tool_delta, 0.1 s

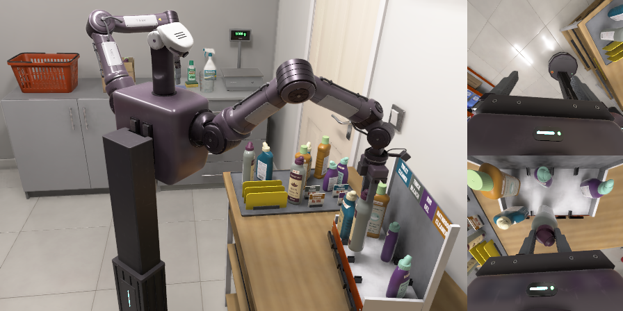R 450 650 1029, 0 100 -1, 5 -1 -100, 38. L -278 482 1690, 0 100 0, 80 0 -61, 110. Base. Camera 959, 2 45 89, 100 -3 0

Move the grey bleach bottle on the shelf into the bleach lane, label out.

R498494499501500482495 L500500500500500500500 B500500500
